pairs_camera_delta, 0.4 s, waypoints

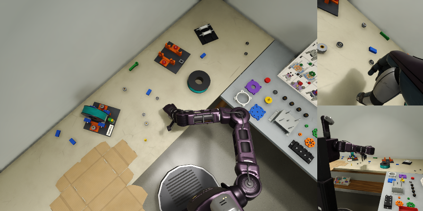R 53 50 1253, 1 30 95, -58 -77 25, 25, tips 12 13 105, 13 65 106, 5 37 62, -9 34 55, -18 33 50. Base. Camera 1305, -1 -29 -96

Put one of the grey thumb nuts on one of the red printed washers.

position x=-124 y=+37 z=+7 rotation rx=+0.6 ry=+0.9 rz=+2.4 thumb thumb_x=+0 thumb_y=+0 thumb_z=+0 index index_x=+0 index_y=+0 index_z=+0 middle middle_x=+0 middle_y=+0 middle_z=+0 ring ring_x=+0 ring_y=+1 ring_z=+0 little little_x=+0 little_y=+0 little_z=-1
